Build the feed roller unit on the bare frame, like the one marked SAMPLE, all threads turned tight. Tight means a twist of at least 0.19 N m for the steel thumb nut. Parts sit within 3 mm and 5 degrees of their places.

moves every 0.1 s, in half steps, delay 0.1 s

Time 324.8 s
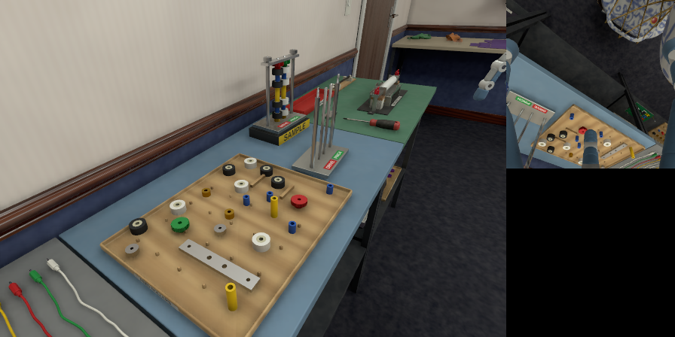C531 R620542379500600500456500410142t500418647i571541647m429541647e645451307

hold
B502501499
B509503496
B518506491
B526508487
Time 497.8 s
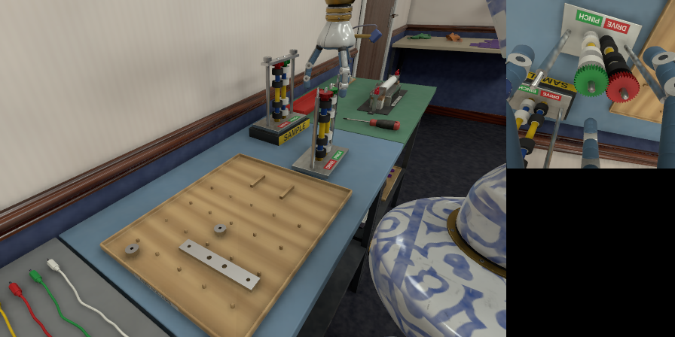C531 R547552439500600500424500435116t500431650i557533651m445532652e559466361

Rt500496499
Rt500497499
R500494500t500506500i498499500m502499500
R500474500t500513500i493496500m507496500
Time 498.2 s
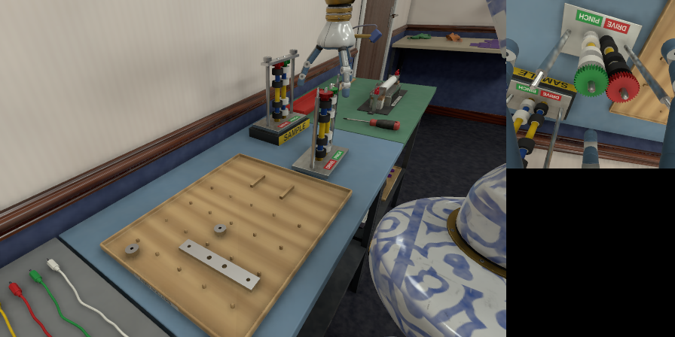C531 R547552439500600500424500435142t500418647i570540647m430541647e559466361

R495454494t500512500i491495500m510494500
R480446470t500509499i492495499m509495499
R461450444500498500500t500506499i492496499m509495499
R447466425500496500500t500505499i491495499m509495499
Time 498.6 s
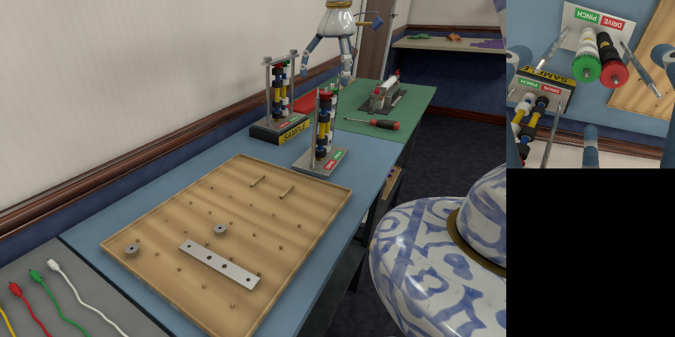C531 R546545438500600500424500435125t500430647i562536648m438536647e560464358

R439482413497494500500t500505500i490495500m510494500
R436494410497494500500t500506500i490494500m511494500
R439502411500494500500t500507500i489494500m511494500
R439510411500494500500t500508500i490494500m511494500
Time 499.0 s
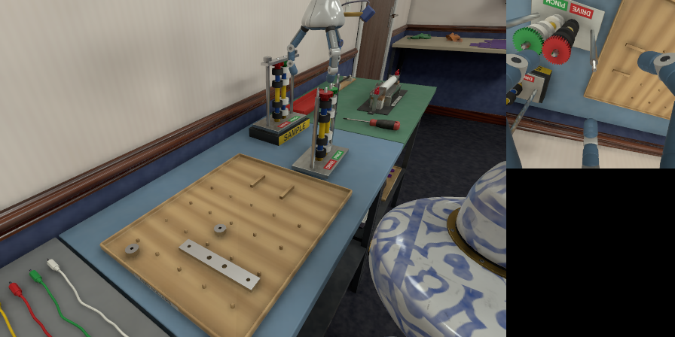C531 R532539419500600500426500432100t500439646i549529647m452528646e561458345

R439516413497494500500t500508500i490494497m510494495
R439522413497494500500t500508500i490494492m510494491
R440528415498494501500t500508500i490494489m511494487
R442532414498494501500t500510497i495497494m504497494
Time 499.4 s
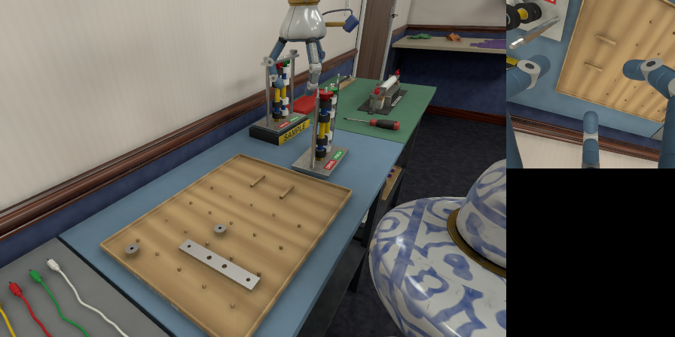C531 R520542402500600500429501429076t500448646i538522645m464521644e563455336

R441536417500494500500t500512492i496498494m504498495
R442542418500492500500t500512489i497498496e479502481
R445546421498492501500t500510492i498499498m502499498e473506483
R446550423498494501500t500509499i491495496m508495496
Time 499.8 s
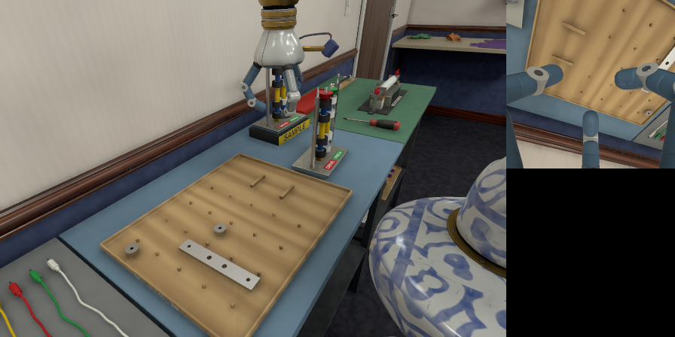C531 R505551382501600501433501426051t500464639i529517634m472516633e560455332

R446554423498494501500t500496503i499500499m500499500
R448558426498494501500t500498499m498501501
R450562428498494501500t500499496
R451564430501494502500
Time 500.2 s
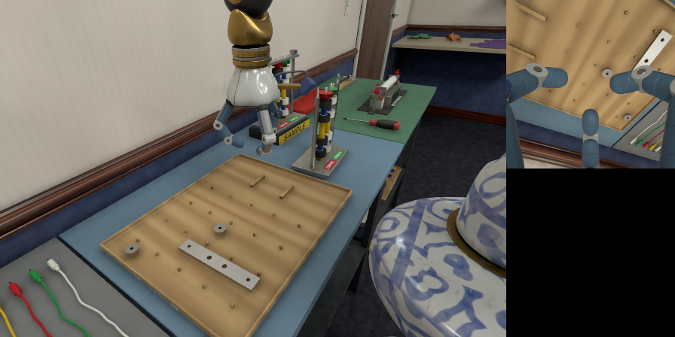C531 R492562365501600500437500423046t500466637i525515632m474514632e552457330

R453568433501494502500t500501497i501500500
R454572434498494501500
R457574438498494501500
R459576441
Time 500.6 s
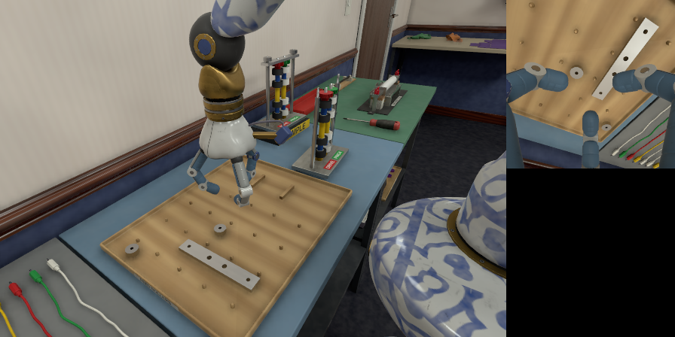C531 R483576352501600500440501420047t500468633i527516632m473516633e540463328

R464576447500496503500
R473564460
R484546475
R493524490
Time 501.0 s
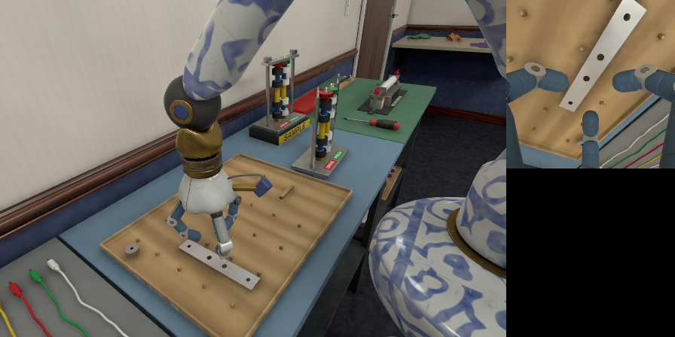C531 R473594340500600500443500418047t500468632i527516632m473516633e528472325

hold
R501498502500500500500
hold
hold
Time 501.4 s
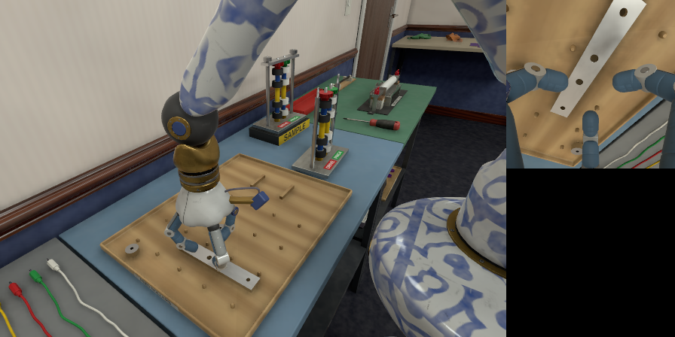C531 R472597338500600500443500418047t500468632i527516632m473516633e526473325

R499514498
R499530498
R499540498e478522497
R500542500e476524498
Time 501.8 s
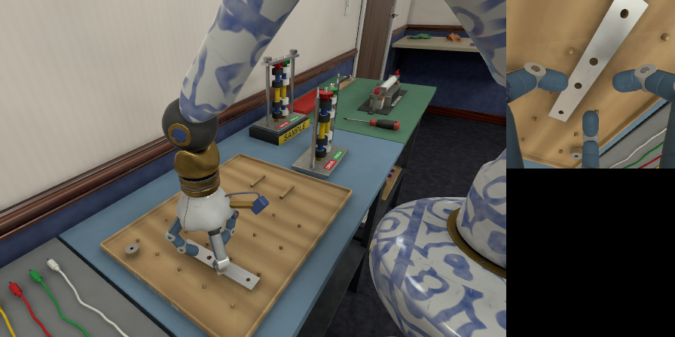C531 R472600338500600500443500418047t500468632i527516632m473516633e524475325

R500534500e481520501
R500522500e490512503
R502510499e496506501
Re498502501
